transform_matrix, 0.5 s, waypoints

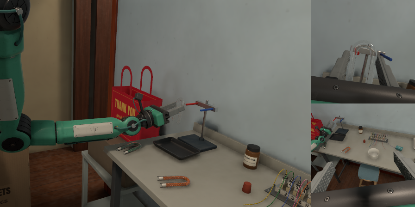R 465 -75 1402, 30 86 -41, 95 -27 13, 110. L 405 758 1052, 68 67 30, 69 -72 5, 49. Camera 573 -222 1322, -24 93 -26, 96 28 9
right matrix: 0.001 0.953 0.302 0.465 0.430 -0.274 0.860 -0.075 0.903 0.129 -0.410 1.402; gripper: 0.110
left matrix: -0.251 0.687 0.682 0.405 -0.169 -0.725 0.668 0.758 0.953 0.052 0.298 1.052; gripper: 0.049

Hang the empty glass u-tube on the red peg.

right matrix: 0.000 0.953 0.303 0.465 0.429 -0.274 0.861 -0.075 0.903 0.130 -0.409 1.402
left matrix: -0.250 0.683 0.687 0.413 -0.184 -0.730 0.659 0.771 0.951 0.038 0.308 1.053; gripper: 0.045
